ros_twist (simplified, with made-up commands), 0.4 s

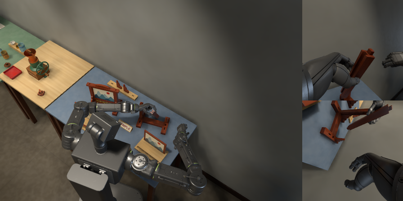R 480 -389 1031, 56 -52 -65, 68 73 0, 31, tips 12 17 104, 20 61 105, 5 61 105, -8 34 56, -18 32 50. L 525 -139 1048, -10 -85 -52, -85 35 -40, 21, tips 12 -23 104, 20 -55 105, 5 -56 105, -9 -36 47, -18 -35 42. Base. Camera -416 -392 2523, 57 17 -81, 33 -94 4

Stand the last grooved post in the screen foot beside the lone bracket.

right_twist: {linear: {x: 0.000, y: 0.000, z: 0.000}, angular: {x: 0.00, y: 0.00, z: 0.00}}
right_gripper: {position: 0.031}
right_thumb: {thumb_x: 0.000, thumb_y: 0.000, thumb_z: 0.000}
right_index: {index_x: 0.000, index_y: 0.000, index_z: 0.000}
right_middle: {middle_x: 0.000, middle_y: 0.000, middle_z: 0.000}
right_ring: {ring_x: 0.000, ring_y: 0.000, ring_z: 0.000}
right_little: {little_x: 0.000, little_y: 0.000, little_z: 0.000}
left_twist: {linear: {x: 0.070, y: -0.095, z: -0.056}, angular: {x: -0.01, y: 0.50, z: 0.50}}
left_gripper: {position: 0.006}
left_thumb: {thumb_x: 0.004, thumb_y: -0.002, thumb_z: 0.000}
left_index: {index_x: 0.000, index_y: 0.000, index_z: 0.000}
left_middle: {middle_x: 0.000, middle_y: 0.000, middle_z: 0.000}
left_ring: {ring_x: 0.000, ring_y: 0.000, ring_z: 0.000}
left_little: {little_x: 0.000, little_y: 0.000, little_z: 0.000}
cmd_vel: {linear: {x: 0.000, y: 0.000}, angular: {z: 0.000}}
